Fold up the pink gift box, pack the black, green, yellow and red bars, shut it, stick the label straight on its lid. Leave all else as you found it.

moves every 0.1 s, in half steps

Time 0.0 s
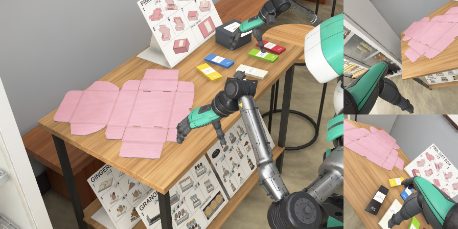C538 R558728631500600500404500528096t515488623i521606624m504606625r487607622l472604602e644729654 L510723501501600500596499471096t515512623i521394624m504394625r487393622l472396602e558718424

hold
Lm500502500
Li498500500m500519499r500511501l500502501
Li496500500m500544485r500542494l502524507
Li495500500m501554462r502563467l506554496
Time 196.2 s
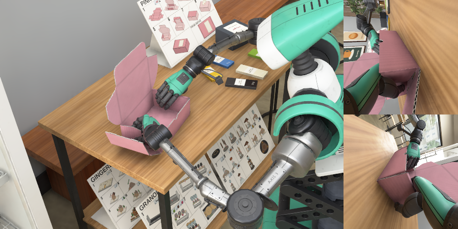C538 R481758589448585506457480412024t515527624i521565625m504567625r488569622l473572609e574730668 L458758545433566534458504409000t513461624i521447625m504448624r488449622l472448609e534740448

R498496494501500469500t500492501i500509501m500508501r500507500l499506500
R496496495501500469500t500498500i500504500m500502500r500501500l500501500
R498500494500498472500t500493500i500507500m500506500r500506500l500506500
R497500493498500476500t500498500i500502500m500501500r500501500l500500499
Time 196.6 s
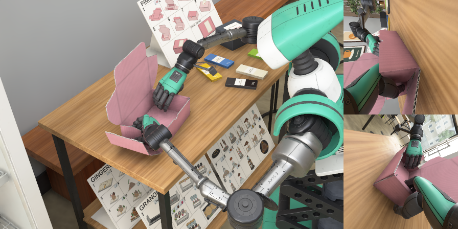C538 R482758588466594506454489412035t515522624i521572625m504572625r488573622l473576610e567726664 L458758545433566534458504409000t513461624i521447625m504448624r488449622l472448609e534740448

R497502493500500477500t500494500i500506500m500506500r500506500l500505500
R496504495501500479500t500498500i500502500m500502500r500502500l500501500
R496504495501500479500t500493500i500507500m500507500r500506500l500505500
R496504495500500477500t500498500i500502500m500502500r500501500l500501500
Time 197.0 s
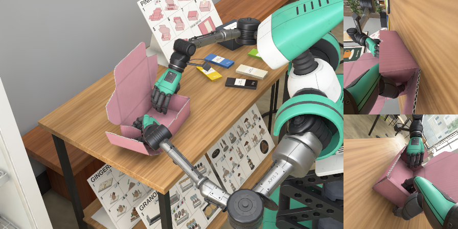C538 R482758587482598507453497412046t515517624i521577625m504577625r488578622l473580609e562725659 L458758545433566534458504409000t513461624i521447625m504448624r488449622l472448609e534740448

R496504495500500477500t500494500i500506500m500506500r500506500l500506500
R498504494501500479500t500495500l500506500
R499502496500500487500l500504500
hold
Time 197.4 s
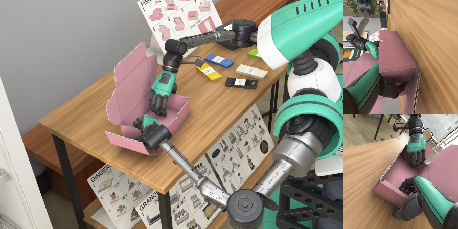C538 R482759585498600506454505412059t515510624i521584625m504584625r488584622l473587609e557724655 L458758545433566534458504409000t513461624i521447625m504448624r488449622l472448609e534740448

R498502501500500500500i500501500
hold
R500502500
R500506500
R500512500
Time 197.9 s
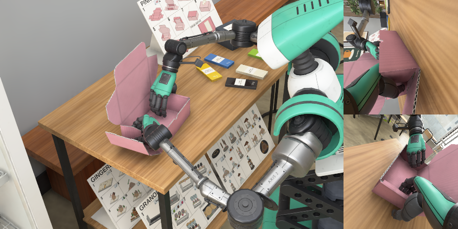C538 R482759585498600506454504411060t515509624i521584625m504584625r488584622l473587609e557725655 L458758545433566534458504409000t513461624i521447625m504448624r488449622l472448609e534740448

R500518500 Lt504482493m500503499r500502499
R500524503
R500528503i500502500
R500534503i500503500m500501500
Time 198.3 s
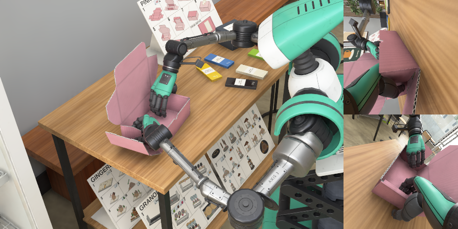C538 R481760585497600504454502411059t515509624i521582625m504583625r488585622l473587609e557725655 L458758545432565534458504409000t513461624i521447625m504448625r488449622l472448609e534740448

R500538503i500503501
R501538504i500504501
R501538504
R500538503i500505502m501502501
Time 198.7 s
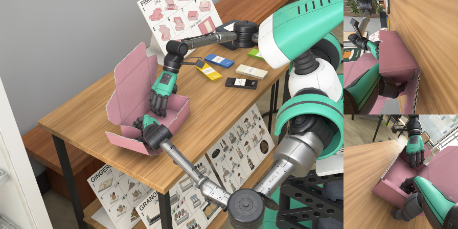C538 R482760585496600502454500411059t515509624i521582625m504583625r488585622l473587609e558726656 L458758545432565534458504409000t513461624i521447625m504448625r488449622l472448609e534740448

R500538503m501503501
Ri500506502
Ri500507501 L496504501500500500500
hold
Ri500508501
hold
Ri500509500m499500499 L496504501
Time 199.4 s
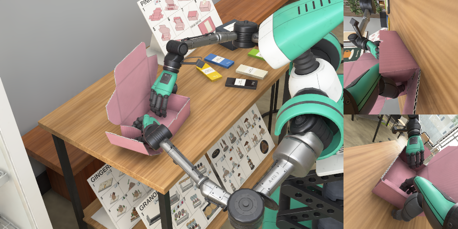C538 R482760585496600502454500411060t515509624i521582626m505586626r488585622l473587609e558726656 L458758545432566534458504409000t513461624i521447625m504448625r488449622l472448609e534740448

Rm499499499
Ri501510500
Rm500499500
Lt504483493
R498542501i501510500 Lt502492498i499506498m500501500r500501500
Ri501511500 Lt500501500i500499500m500499500r500499500
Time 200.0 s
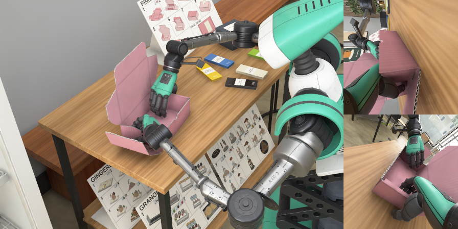C538 R482760585496600502454500411060t515509624i521583625m504585625r488585622l473587609e558727656 L458758545432566534458504409000t513461624i521447625m504448625r488449622l472448609e534741448

R500544500 Ll500499500
Lt500501500i500499500m500498500r500498500l500498500
Ri500512501 Lt500502500i500498500m500498500r500497500l500497500
Lt500503500i500497500m500496500r500496500l500496500
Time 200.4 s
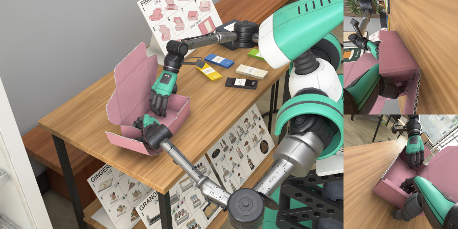C538 R482760585495600502454499411060t515509624i521583625m504585625r488585622l473587609e558727656 L458758545432566534458504409003t512463624i521445626m504446625r488447622l472446609e534741448

Lt501510500i500490500m500490500r500493499l500489500
R498544501i501513500 Lt502514500i500489500m500488500r500488500l500486500
Lt502511500i500491500r500488500
Ri501514500 Lt501504500l500493500
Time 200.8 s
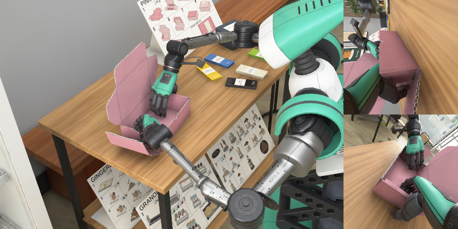C538 R482760585495600502454499411060t515509624i521583625m504585625r488585622l473587609e558727656 L458758545432565534458504409027t514476624i521434626m504434625r488435621l472432609e534741448

Ll500497500
Ri501514500 Lm500499500
L496492495498502494500t500501500i500497500m500497500r500497500l500497500
Ri501515500 L500470490496504488500t501500500i500499500m500498500r500499500l500499500
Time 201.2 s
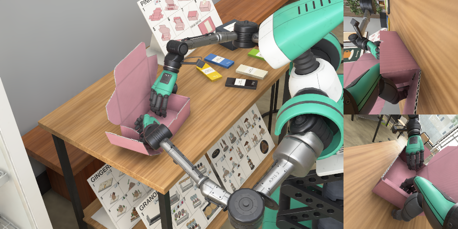C538 R482760585495600502454499411060t515509624i521583625m504585625r488585622l473587609e558727656 L459758545433567534458504409030t515477624i521431626m504432625r488431621l472429609e533740448

L500454487493504485500t501504500i500495500m500495500r500495500l500495500
L499452486493502482500t501500500i500499500m500499500r500499500l500499500
L496454488495500481500t500505500i500494500m500495500r500494500l500494500
Ri500515499 L495454491497498480500t499500500i500499500m500499500r500499500l500499500
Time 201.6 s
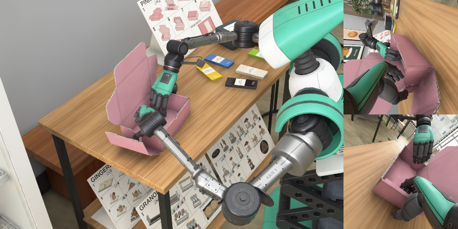C538 R482760585495600502454499411060t515509624i521583626m504585625r488585622l473587609e558727656 L460747542442575532456505410036t515479624i521427626m504428625r488427621l472425609e530736450

L496454488498498481500t500506500i500495499m500494500r500494500l500494500
Ri500516498 L496452488498498481500t500501500i500499499m500498500r500499500l500499500
L496454488498498481500t500505500i500495500m500495500r500495500l500495500
L495454491499498480500t500501500i500498500m500498500r500499500l500498500
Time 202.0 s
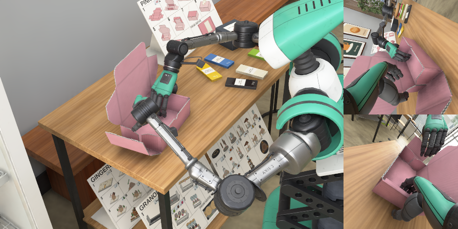C538 R482760585495600502454499411060t515509624i521584625m504585625r488585622l473587609e558727656 L461737540451582530458508409043t515482624i521424625m504424625r488423621l472421609e526732454

Ri501516499 L494456489498498478500t500506500i500494500m500495500r500494500l500495500e483470517
L493458488497498480500t500501500i500498500m500498500r500498500
R499544498i501516500 L488466479499498480500t500506500i500495500m500496500r500495500l500496500
L480474465505496481500t500502500i500499500r500498500l500496500
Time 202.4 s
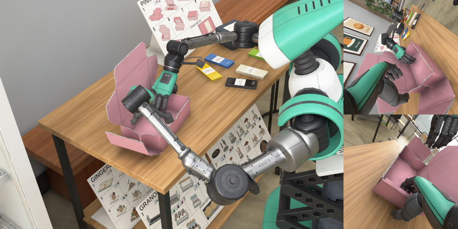C538 R482760585495600502454499411060t515509624i521584625m504585625r488585622l473587609e558727656 L461726536465589528462514409053t515487624i521419625m504419625r487418622l472415609e522726458

Rm500500501 L468488447509496480500t500506500i500495500m500495500r500495500l500496500
L455504428514496479500t500503500i500499500m500497500r500498500l501498500
Ri501516499 L447516417518496478500t500505500i500495500m500496500r500496500l500498500
Ri501517499 L443520413518496478500t500504500i500497500r500498500l500497499
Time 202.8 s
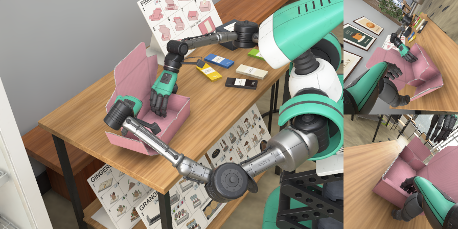C538 R482760585495600502454499411060t515509624i521584625m504584625r488585622l473587609e558727656 L454725522477590537467529410062t515492624i521415625m504414625r487414622l473411609e521725459

L447528417513496482500t500505500i500495500m500496500r500495500l500497499
L451538426510498487500t500502500i500500501m500499500r500499500l501500500
L461558442505498491500t500502500i500497500m500497500r500497500l500497499
Rm500500499 L471578464e498508504
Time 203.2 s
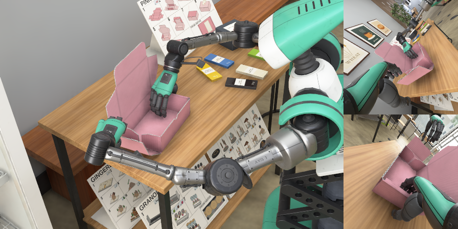C538 R482760585495600502454499411060t515509624i521584625m504585625r488585622l473587609e558727656 L446732507486588545473540412069t515496624i521411626m504411625r487411622l473409609e519724463

L483570483
L489536493
R499546498
Rm500500501
